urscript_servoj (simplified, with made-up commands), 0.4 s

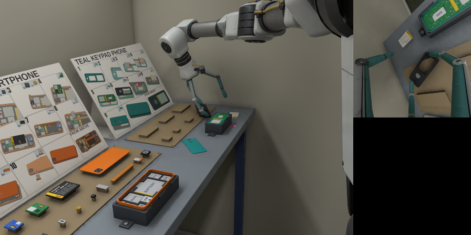R joints 52 73 -46 34 -130 93 123, 298 -863 42, -43 -25 -87, 86 19 -48, 116, tips 0 -66 200, 56 30 200, -56 30 200. Torso joints 368. Base. Camera 204 380 431, 17 -93 -33, -99 -17 -4
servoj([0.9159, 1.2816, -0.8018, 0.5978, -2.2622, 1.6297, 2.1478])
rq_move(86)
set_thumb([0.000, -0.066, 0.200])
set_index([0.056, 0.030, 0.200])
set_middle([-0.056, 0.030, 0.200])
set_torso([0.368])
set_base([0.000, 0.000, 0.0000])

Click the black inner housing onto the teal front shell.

servoj([0.9176, 1.2965, -0.8023, 0.6241, -2.2580, 1.6441, 2.1459])
rq_move(109)
set_index([0.047, 0.029, 0.200])
set_middle([-0.047, 0.029, 0.200])
set_base([0.000, 0.000, -0.0001])
